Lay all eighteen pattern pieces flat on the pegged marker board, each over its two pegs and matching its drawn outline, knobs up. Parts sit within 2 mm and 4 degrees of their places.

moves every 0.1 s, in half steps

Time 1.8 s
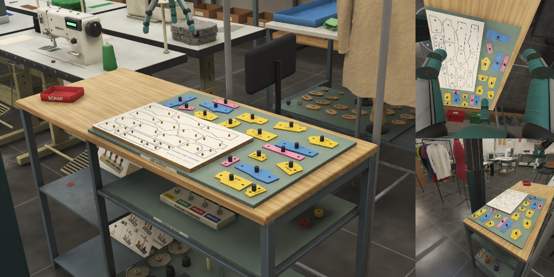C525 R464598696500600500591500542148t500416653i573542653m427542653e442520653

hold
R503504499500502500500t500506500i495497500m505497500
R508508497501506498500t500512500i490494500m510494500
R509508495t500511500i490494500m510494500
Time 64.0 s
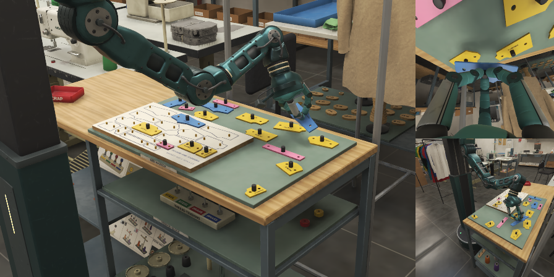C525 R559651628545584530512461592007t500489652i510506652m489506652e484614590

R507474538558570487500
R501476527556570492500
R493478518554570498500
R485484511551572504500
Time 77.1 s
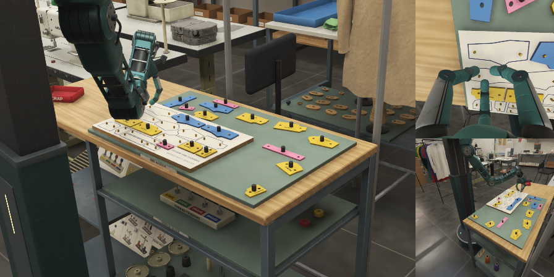C525 R441658689497599512525513404023t500480652i517510652m483510652e437627603

R588498598521526502500
R585498595521524502500
R580500588520522501500
R569504577517520501500
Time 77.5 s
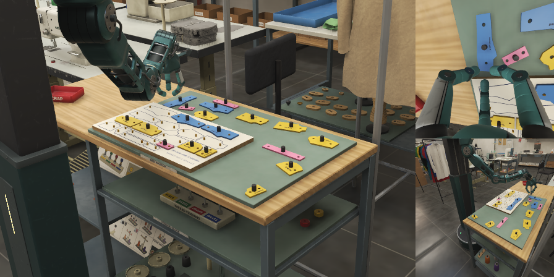C525 R459658709498597526508526404024t500480652i517510652m483510652e445618612

R550508555514516502500
R533510536510510501500
R517508520
R505502510503502500500
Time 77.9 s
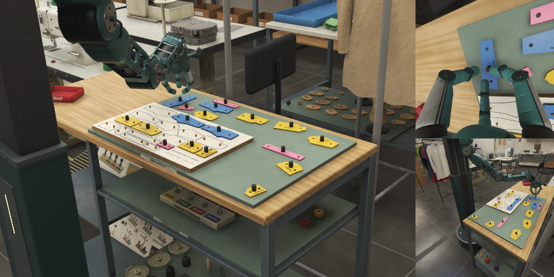C525 R465659716499595531502531405024t500480652i517510652m483510652e448611617

R500500503
hold
hold
R500506500
R503514500
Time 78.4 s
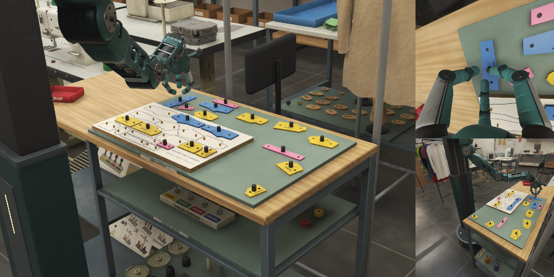C525 R465660716499595532502532405024t500480652i517510652m483510652e448611617

R503522500501502498500
R503526500t500502500i498499500m502499500
R498526499t500504500i496498500m504498500
R500522500
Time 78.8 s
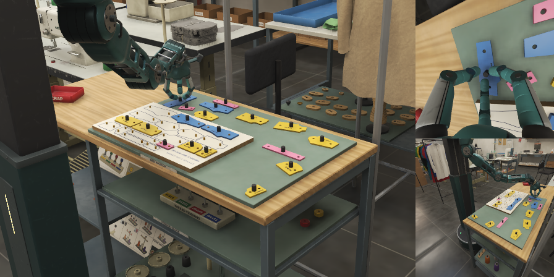C525 R465665716500595532501532405018t500483652i515509652m485509652e448612617

R500518500t500504500i496498500m504498500
R500510500t500504500i496498500m504498500
R500504500i496498500m504498500
Rt500504500i496498500m504498500
Rt500501500i498499499m502499499
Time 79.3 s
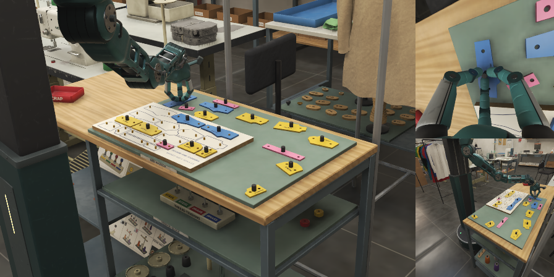C525 R465667716500595532501532405010t500487653i511506653m489507653e448611617

Rt500506497i491495495m509495495
Rt500511494i485491490m515491490
R500496500t500513493i483490489m517490489
R500490500m516491490
